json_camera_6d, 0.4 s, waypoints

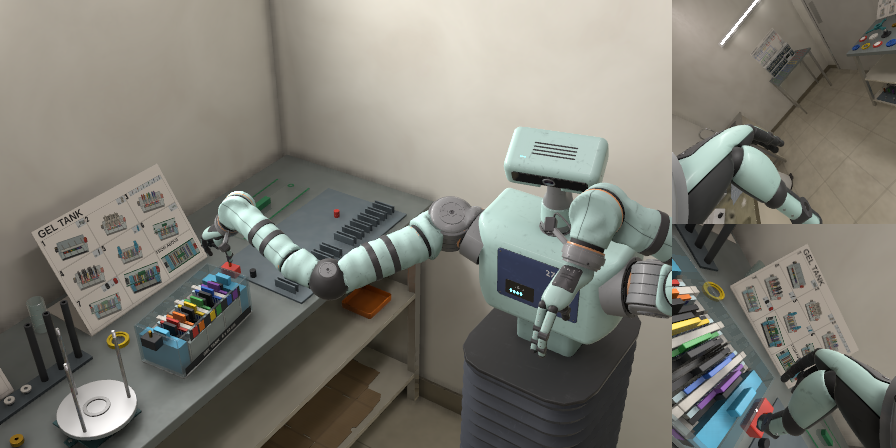R -293 79 2073, 15 72 68, -86 -24 45, 31, tips 13 9 105, 13 70 105, 6 36 62. L 338 168 1291, 4 84 54, 62 -44 64, 81, tips 13 10 103, 18 -89 104, 3 -90 105. Base. Camera 2203, -4 -84 -54
{"right": {"position": [-0.293, 0.079, 2.073], "rotation": [-0.490, 0.648, -0.583, -0.858, -0.244, 0.451], "gripper": 0.031, "thumb": [0.013, 0.009, 0.105], "index": [0.013, 0.070, 0.105], "middle": [0.006, 0.036, 0.062]}, "left": {"position": [0.338, 0.168, 1.291], "rotation": [-0.781, -0.305, 0.545, 0.623, -0.442, 0.645], "gripper": 0.081, "thumb": [0.013, 0.010, 0.103], "index": [0.018, -0.089, 0.104], "middle": [0.003, -0.090, 0.105]}, "base": [0.000, 0.000, 0.000]}

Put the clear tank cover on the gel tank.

{"right": {"position": [-0.294, 0.080, 2.074], "rotation": [-0.491, 0.648, -0.583, -0.858, -0.244, 0.452], "gripper": 0.031, "thumb": [0.013, 0.009, 0.105], "index": [0.013, 0.070, 0.105], "middle": [0.006, 0.036, 0.062]}, "left": {"position": [0.338, 0.168, 1.291], "rotation": [-0.781, -0.307, 0.544, 0.623, -0.445, 0.644], "gripper": 0.081, "thumb": [0.013, 0.010, 0.103], "index": [0.018, -0.089, 0.104], "middle": [0.003, -0.090, 0.105]}, "base": [0.000, 0.001, 0.000]}
